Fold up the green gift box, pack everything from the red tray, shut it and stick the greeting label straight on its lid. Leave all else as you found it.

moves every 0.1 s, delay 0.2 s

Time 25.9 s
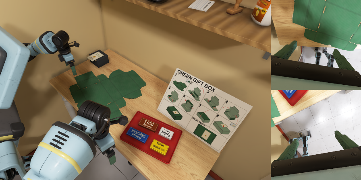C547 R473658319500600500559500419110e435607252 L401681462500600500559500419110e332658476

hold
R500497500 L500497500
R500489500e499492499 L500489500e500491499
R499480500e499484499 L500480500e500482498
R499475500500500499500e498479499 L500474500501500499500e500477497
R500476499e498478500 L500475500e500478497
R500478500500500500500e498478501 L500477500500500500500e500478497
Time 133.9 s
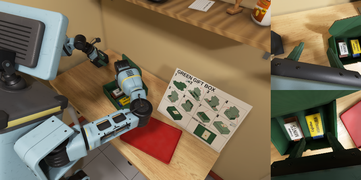C547 R484702431500600501558500418067e507651357 L451687490556581517529500404070e344656469

hold
hold
R498501502 L498500502 B500500499
R496501505500499500500 L495500504500499500500 B499499496
R494500508500498500500 L491500506500498500500 B499498493
R493500509500498500500 L488500507500498500500 B498498490
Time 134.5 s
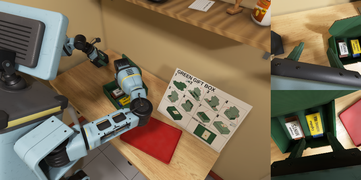C547 R484702431500600500558500418067e507651358 L450687491556581517529500404070e344656469

R491500512500498500500 L486500509500498500500 B498497488
R489500515500497500500 L483500511500497500500 B497496486
R487500518500496500500 L480500513500496500500 B497496484
R486500519500496500500 L478500514500496500500 B497496481
R484499521501496500500e485496520 L476500516500496500500 B497495480
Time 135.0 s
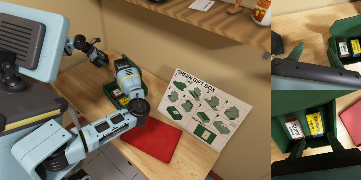C547 R484702431500600500558500419067e503651357 L450687491556581517530500405070e344656470

R483499522501496500500e484495521 L474500517500496500500 B496495479
R483500522500496500500 L473500517500496500500 B496495478
R482501523500496500500 L472500517500496500500 B496495477
R481500524500495500500 L473500519500495500500 B496494477
R482500523500495500500 L473501518500495501500e477496500 B496494477
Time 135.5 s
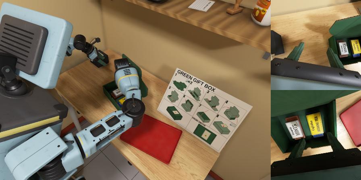C547 R484702431500600500558500418067e497650355 L450687491556581517530500404070e343656470

R483500523500495499500 L473500517500495500500e477495500 B496495477
R483500522501496499500 L474499516500496500500 B496495478
R483500521501496500500 L475500516500496500500 B496495479
R485500520500496500500 L478500515500496500500 B496495481
R487500518500497500500 L480500513500497500500 B497496483
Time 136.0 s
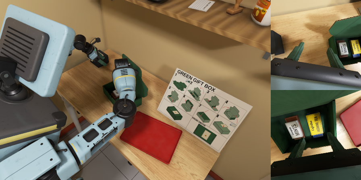C547 R484702431500600500558500418067e488649354 L450687491556581517530500404070e344655469

R488500516500497500500 L482500512500497500500 B498497485
R490500514500497500500 L485500511500497500500 B498497487
R492500511 L488501508 B498497489
R495499507501499500500 L491500505500499500500 B498498492
R497499505 L494499503500499500500 B499499495
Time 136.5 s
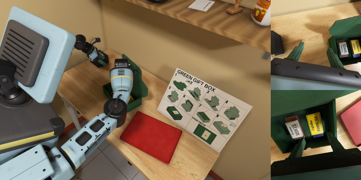C547 R484702431500600500558500419067e479648354 L451688491556581517530500405070e344654468

R498500503500499500500 L497500503
hold
hold
hold
R509492495504497496500 L513492491
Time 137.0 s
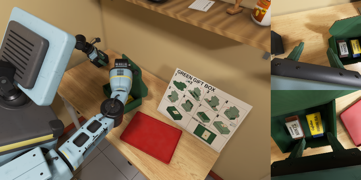C547 R484702431500600500558500419067e478648354 L450687491556581517529500404070e344654468

R518484491509494491500 L527484483
R523480488511493489500 L535479478
R522480488510493490500 L534482479
R521479489510493490500 L532494485
R521479490510493490503 L530506492
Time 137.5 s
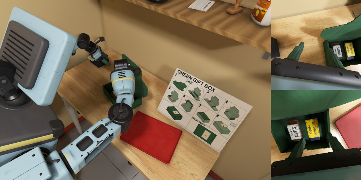C547 R491695427512598513565502424067e492646342 L462681483556581517529500404070e357653468

R521480489510494490500 L519508496
R521480489510494490500 L507503499
R520479489510493489500e518491469
R520481491510493489500e515492471 Le499497501
R522492496509494491500
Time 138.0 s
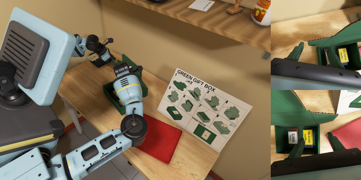C547 R503684421527590534574502433070e503642326 L472682480556581517529500404070e365654467

R522502502507495493500
R514505503504497496500
R505502502
hold
hold
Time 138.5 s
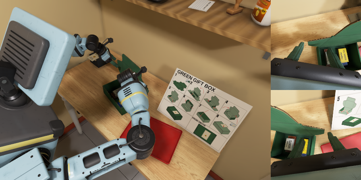C547 R512682420535581547580500440070e506643319 L472682480556581517529500404070e365654467

hold
hold
R507512507 L510512503
R512521513500501500500 L518522505500501500500
R508518513 L517518501
R500505509500501500497 L509505496500500500497
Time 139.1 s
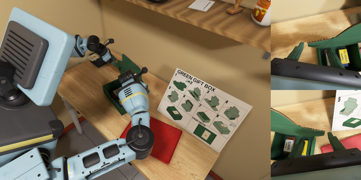C547 R515686423535581547580500440070e505646321 L475687481556581517529500404070e368656466

R495499505500501500497 L503499493500499500497
R494498503500502499500 L500499494501498500495
R493499499501502500494 L497499494500498500500
R490499497501501500487 L494500492500499499491
R487499495500501500500 L493499489500499499500
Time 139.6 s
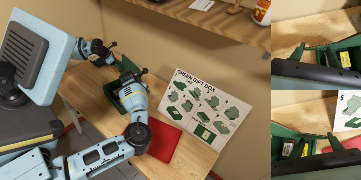C547 R514688425537581545577500436063e504646323 L477688480555581519532500405064e370656466

R483499496500500500487e500496500 L493499486500499500488
R484499497 L493499486
R486501497501500501485 L493501488500500500485
R487501497501503501500 L493501490499498500500
R488501498500505500485 L494501490499495500485
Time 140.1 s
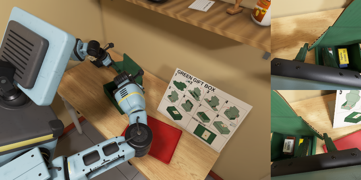C547 R508687421539581545576500435032e505645322 L472688475555581521534501406032e365657467

R488500499500508499500 L495501490500492499500
R488501501501510498491 L496501489501489498491
R488501502503511497500 L497502488502488496500
R487503502504511495493 L498503488504489494493
R487505501506509492500 L498505488506492492500e495506500
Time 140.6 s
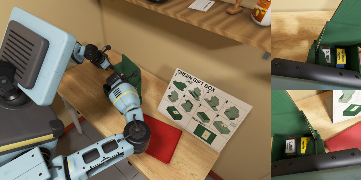C547 R502688421547579540565500424007e502646327 L469688470554579530549500413007e364658466

R490507498508507490500e496503507 L495507491507494490500
R490508495509504487500 L492509493509496488500
R490510494510502485500 L490510493510498487500
R491511493511501485500 L490512494511500486500
R492512493510500485500 L490513495511500486500
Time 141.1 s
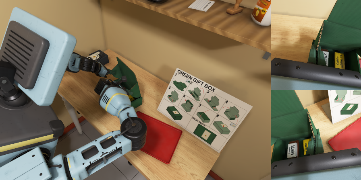C547 R496692420565561545557500418002e500649330 L466692464566560545557499418002e357664466

R492513494510501485500 L491514495511499486500
R493513495510501486500e493513507 L492514496510499487500
R495508497506501491500 L495510498507499492500
L498504500
hold
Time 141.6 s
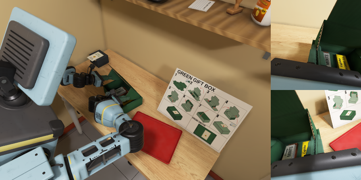C547 R492698418577534554557500418002e498656332 L462698461578534553556499417002e348674463

R501499499500500500500
hold
R500499500
R500499500 L500501501500499501514
L500501501500499501513
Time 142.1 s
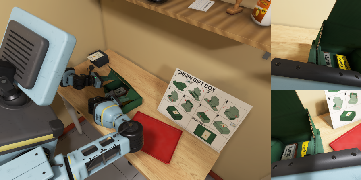C547 R492698417577534554557500418002e498656332 L462698461578534553556499417002e348675463

hold
L500500501
L497499499
L483492491499499501500
L469485484496499503504e481486504
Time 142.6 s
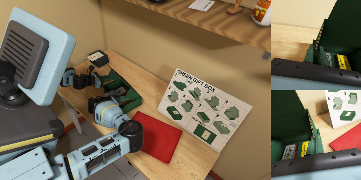C547 R492698417577535554557500418002e498656332 L462698461577534553557500418015e348675463

L470485491492498506500e483479506
L479488504487496509503
L485490511485495510500
L487490512485495511504
L487489512485495511500
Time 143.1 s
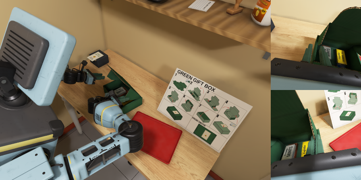C547 R492698417577535553557500418002e498656332 L449691460569552550562493422022e341665465

L488489511484494510504
L489488511484493509500
L492486510485492508505
L496484508485491507500
L500483507486489507505
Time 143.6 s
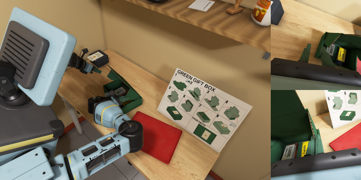C547 R492698417577535553557500418002e498656332 L443685466552576539572485433035e341657467

L504482506487487506500e524488503
L507481506488486504505
L509480505489485503500
L511480505489485502505
L512479504489485502500
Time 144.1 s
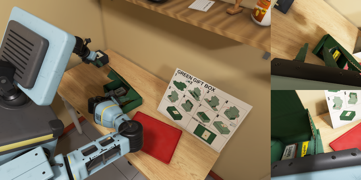C547 R492698417577535553557500418002e498656332 L445675469536589529588479457045e354652468

L512479504489484503505
L512480503490484503500
L512481502490485502504e526483496
L514483499491484502500e521474496
L516485496491484503500e522470494
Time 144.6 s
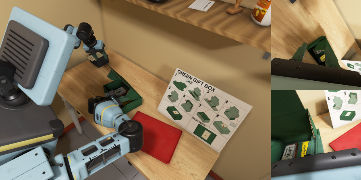C547 R492698417577535554557500418002e498656332 L452664471524595519597478488059e369645467

L519488492492484504500e525471491
L522491489493483504503e529476488
L524496484493483504500e530481487
L526498481494483504500e533484484
L527499480494483504500e535491482
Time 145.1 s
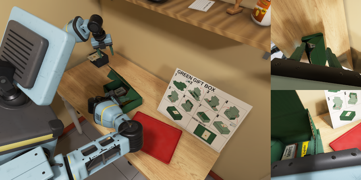C547 R492698418577535554557500418002e498656332 L463658466512599510596486522062e383631461

Re499498501 L528497478494483504500e536489478
L529506475494483505500e536494475
L531510472495485504503e536499473
L530520470497490502500e531508477
L524530470498494501500e520513485
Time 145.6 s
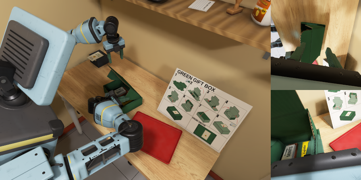C547 R492698417577535554557500418002e498656332 L478660453501600502585498552064e403627448

L507527477e504514500
L492518485
L487515491
L489517493
L491520494
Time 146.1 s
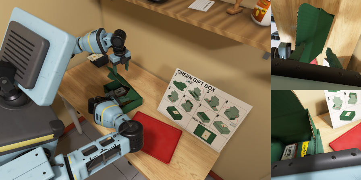C547 R492698417577534554557500418002e498656333 L481671442500600500582500557065e405634448

L491521494
L493520495
L495519497
L497513499
hold
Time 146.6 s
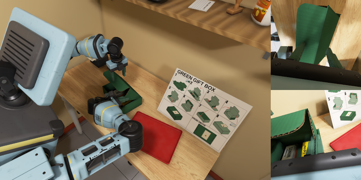C547 R491698417577534554558500418002e498657332 L477680439501600500582500557065e402639452

L499503500
hold
L500503500500500501500
L501507501497500506500
L502512502493501510500
L503514503491501512500
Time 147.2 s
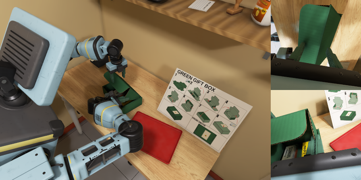C547 R491698417577534554558500418002e498656332 L477682439499600499582502557065e403640450

L503514503493500510488
L504512504500500501500
L504509504507500490475e485502514
L504508505511500485500e476501521
R500499500500501499515 L503507504511501485490
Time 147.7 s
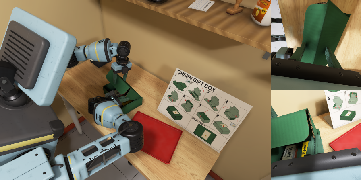C547 R492698417577535554557500418002e498656332 L479687440487599491581515556050e408642447

R501499500500501499513 L505506505510501486490
R498499499500500500506 L505505505509501488490
R485494488499500501500 L503506503507500490500
R475488475498500503504e503495497 L498507500505500492500
R485487470494500508500 L495509498506500492500
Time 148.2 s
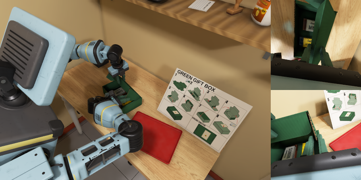C547 R491697416577534554557500418016e498656332 L482689442513599509581484556025e398643454

R503490470491500512505 L493512497508500491503
R512492471490500514500 L492514496509500489500
R514492472489500515505e518487466 L491516496510501487500
R513492472489500515500e515486467 L491517496510501487500
R512493474490500514500e513488468 L492518497509500488500
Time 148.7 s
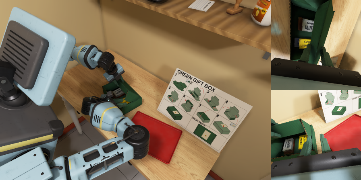C547 R488691401568555548557500418030e506651319 L478693440532592522576461553030e389647460

R508496484494501509500 L493519497509500488500
L493519498509500488504e487526502
R500501501499500501500 L494519498509500489500e488533500
L495518499508500491507e490532498
R501500500 L495512499501500500500e494523497
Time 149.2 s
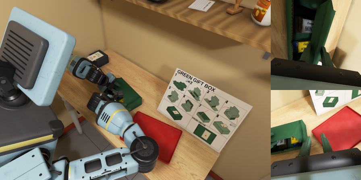C547 R492689392558570541557500418030e509647310 L474701437553577536563436544035e381658462

L496506499495500509504e501513496
L495504498492500513500e506508495
L495504497491500514507e507508495
L493504495490500514500
L492504495491500513507
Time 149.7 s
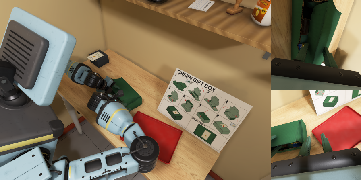C547 R492689392558571540557500418030e509647310 L472705436547582533567443547051e382666460

L491505494493501510500
L492507494495501507509
L492512495498500503500
L494516496501500499500
L495516497503500497500
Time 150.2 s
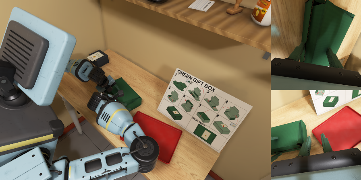C547 R492689392558571540557500418030e509647310 L468707433532592522576461552070e383667459

L497515498503500496500
L499514499502500497500
L499512500501500499503
hold
hold
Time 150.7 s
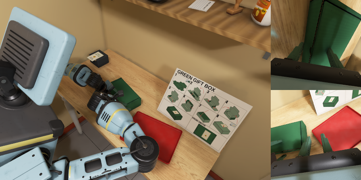C547 R492689392558571540557500418030e509647310 L466715432537589525574455551070e380672458

L500503501
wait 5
R501501501
hold
hold
hold
L494485496500500501491e500490504
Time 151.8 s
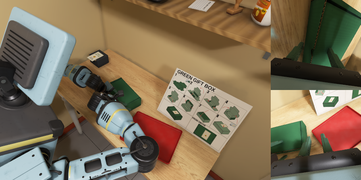C547 R492689392558571540557500418030e509647310 L466715432537589526573455551073e380672458

L487467491500500501477e500483506
L486456490e501480506
L488459491e502481505
L493474495
hold
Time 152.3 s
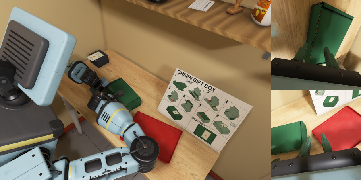C547 R492689392558571540557500418030e509648310 L461699428537589526574455550050e380664461

L500499500
hold
hold
hold
B500499504
B500497515
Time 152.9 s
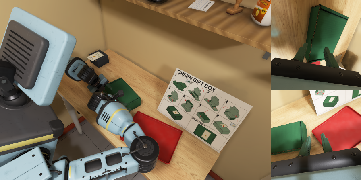C547 R492689392558571540557500418030e509648310 L460697428537589526574455551050e380663461

B500495531
B501492546
B501490558
B501488566
B501487569
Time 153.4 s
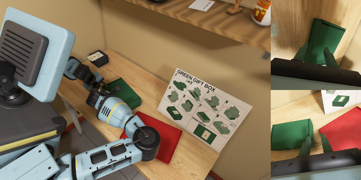C547 R485689404552571548567500426030e512648325 L448697435533589530566455560050e365663458

B501488568
B501489563
B500490555
B500492543
B500495527
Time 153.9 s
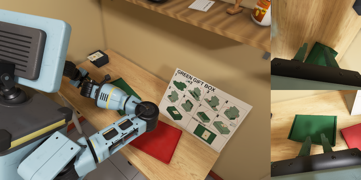C547 R467689424539571559583500444030e513648354 L424697445525589537550455574050e338663447

B500498511
hold
hold
hold
hold
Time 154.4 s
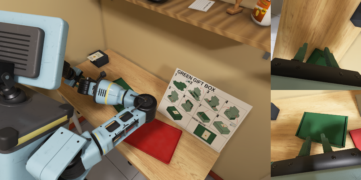C547 R463689427536571561586500449030e512648359 L419697446523589539546455576050e333663444

R514502500495504505500 L495502520506502496497
R528504500489507510503 L490504539511504491494
R533504501487508512500 L487506547513504489500
R532504500487508512500 L488505548514504489500e461503491
R532504500487509512500 L488504547514504490500
R532503500487509512500e507497490 L488504546514505490495
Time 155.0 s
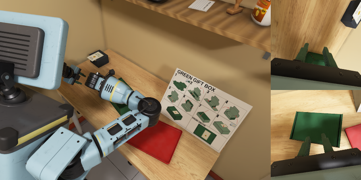C547 R474690427531584546580504440033e517648352 L415699462535579550543439566044e317665441

R532503500487508511500e506496491 L488503547514505489500
R532503500487508511503 L487503547514505489497
R532503500487509512500 L487504546514504489500
R531503500487509512500 L487504546514504489500
R531502500487508511500 L488503545514505489500
